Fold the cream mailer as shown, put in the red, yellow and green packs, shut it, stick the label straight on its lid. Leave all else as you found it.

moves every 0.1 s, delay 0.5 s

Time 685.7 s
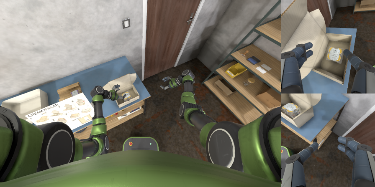C562 R550703389443568546542476588050t500466645i512533646m488533646e566640295 L455700366540562567564534431081t500550646i512452647m488452647e439655257 E500562

B511474554
B508478547
B507481540
B505485531
B504489522
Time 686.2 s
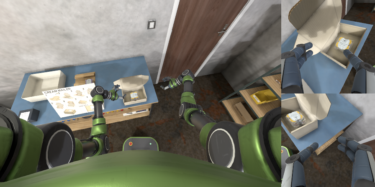C562 R550703389443568546542476588050t500466645i512533646m488533646e566640295 L455700366540562567564534431081t500550646i512452647m488452647e439655257 E500562

B502494513
hold
hold
hold
hold
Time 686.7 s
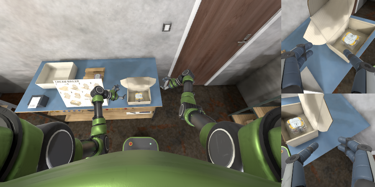C562 R550703388443568546542476588050t500466645i512533646m488533646e566640296 L455700365540562567564534431081t500550646i512452647m488452647e440655256 E500562

L500499499
hold
hold
hold
hold
